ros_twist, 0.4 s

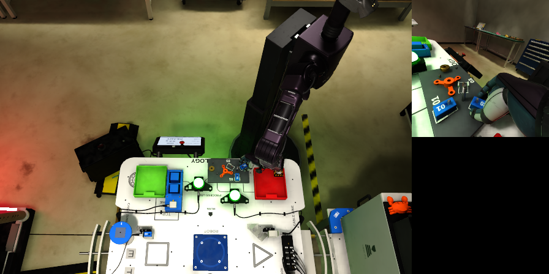R 56 -407 30, -17 -46 -87, -96 28 3, 15, tips 13 20 104, 13 59 105, 6 37 55, -9 36 49, -18 33 44. Base. Camera 339 -970 1523, -31 33 -89, 72 70 0

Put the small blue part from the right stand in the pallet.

twist: {linear: {x: 0.014, y: -0.011, z: 0.091}, angular: {x: 0.06, y: -0.01, z: 0.12}}
gripper: {position: 0.016}
thumb: {thumb_x: -0.001, thumb_y: -0.002, thumb_z: 0.000}
index: {index_x: 0.000, index_y: 0.000, index_z: 0.000}
middle: {middle_x: -0.003, middle_y: 0.000, middle_z: 0.010}
ring: {ring_x: 0.000, ring_y: -0.001, ring_z: 0.010}
little: {little_x: -0.001, little_y: 0.000, little_z: 0.010}
cmd_vel: {linear: {x: 0.000, y: 0.000}, angular: {z: 0.000}}
